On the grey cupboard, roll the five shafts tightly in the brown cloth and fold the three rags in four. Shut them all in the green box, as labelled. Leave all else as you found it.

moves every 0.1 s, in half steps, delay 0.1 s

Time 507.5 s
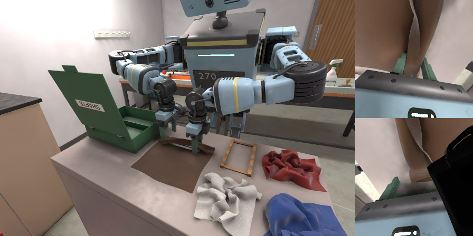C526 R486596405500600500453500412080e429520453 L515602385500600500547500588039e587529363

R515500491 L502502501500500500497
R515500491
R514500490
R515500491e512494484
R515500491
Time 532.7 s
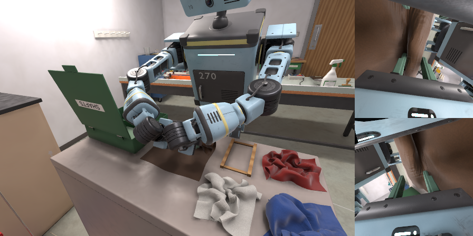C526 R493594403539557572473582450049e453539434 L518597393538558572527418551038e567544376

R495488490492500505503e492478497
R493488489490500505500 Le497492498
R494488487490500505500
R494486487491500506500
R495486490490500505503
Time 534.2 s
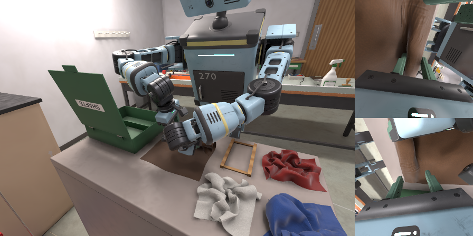C526 R492586400513596525455528415058e436518444 L518597393538558572527418551038e567543375

R507500511475500513500
R507500511475500513500
R505498510475500513500
R505500510475500513500
R505506510473500516500e499484502
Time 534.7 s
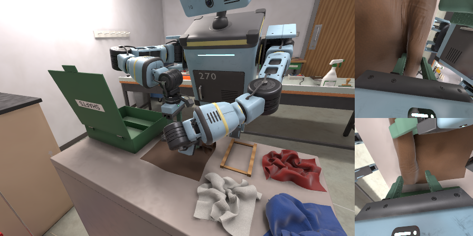C526 R494586403501600501453501412058e433514448 L518597393538558572527418551038e567543375

R504510509472500518500e501486498
R505510508472500515500e505494496
R503510507473500513500
R502506504483500508500
hold
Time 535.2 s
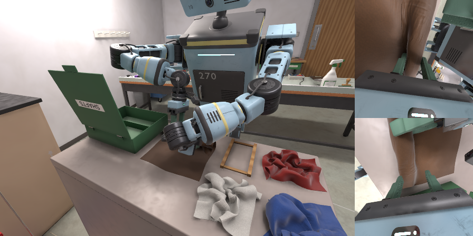C526 R495588405488597478454475415058e434513447 L518597393538558572527418551038e567543375

hold
hold
R501504506503500499511
R505508510506500499519
R507510511507498497500
R505510510508498495509
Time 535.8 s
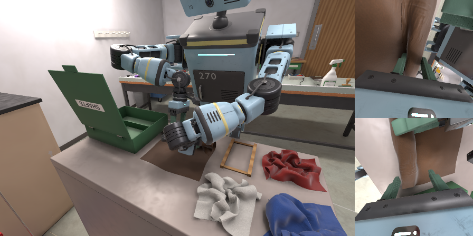C526 R495590407489597480454477414077e434514447 L518597393538558572527418551038e567543375

R504510512508500495500
R505510510507500497500
R504514505
R500516500
R498516499
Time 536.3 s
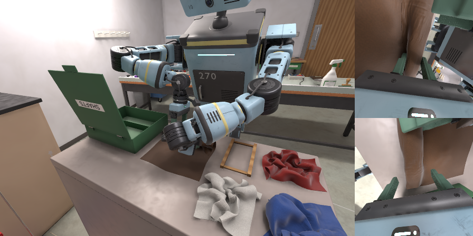C526 R497593409491598485454482413086e434516447 L518597393538558572527418551038e567543375

R498518496
R498518496
R499516497
R499516497
R498516499500500500495
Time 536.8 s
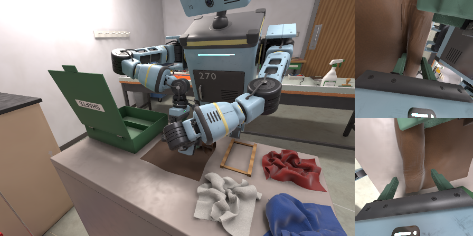C526 R496597408491598484454482413086e434519446 L518597393538558572527418551038e567543375

R498510499
R498504496500500500495
hold
R499500497500500500495
R499500497
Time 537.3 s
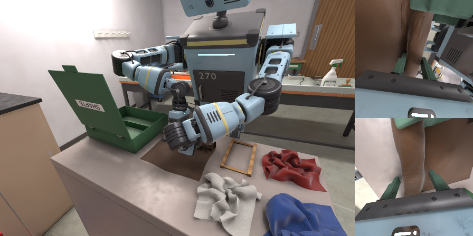C526 R496600407491598485454482413071e434520446 L518597393538558572527418551038e567543375

R499500497500500500495
R499502497
R498502496500500500495
hold
R497500498500500500495
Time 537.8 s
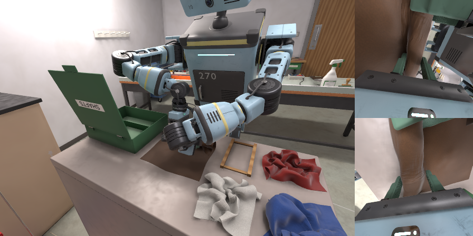C526 R495600406491598485454482413061e435520446 L518597393538558572527418551038e567543375

R498500496
R498500496500500500495
R499500497
R499502497
hold
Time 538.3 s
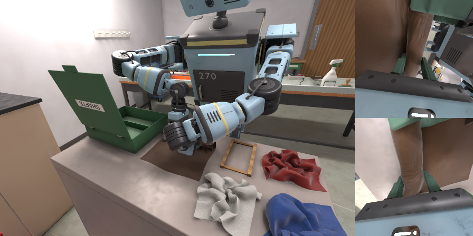C526 R495600406491598485454483413052e434520446 L518597393538558572527418551038e567543375

R500500500
R500500500500500500496
hold
R498500499500500500495
hold
